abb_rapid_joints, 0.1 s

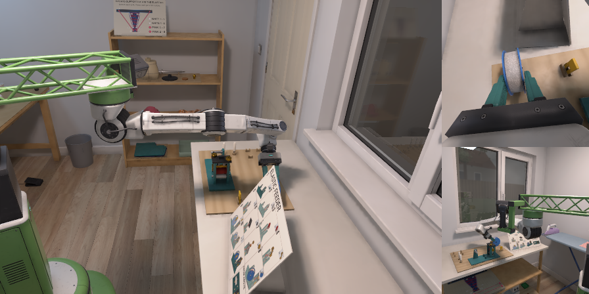R joints 29 93 -124 38 -100 96 122, 908 -265 896, -30 -64 -70, -91 41 1, 38. Torso joints 377. Base. Camera 109 -1098 1659, 47 74 -47, 85 -52 3
MoveAbsJ [29.4,92.9,-124.0,38.1,-99.5,95.8,121.8], vmax, fine, tool0;
g_MoveTo 38.3;
Set_torso [377.3];
Set_base [0.0,0.0,0.0];

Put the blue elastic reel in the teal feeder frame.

g_MoveTo 24.8;
Set_base [0.0,0.1,0.0];
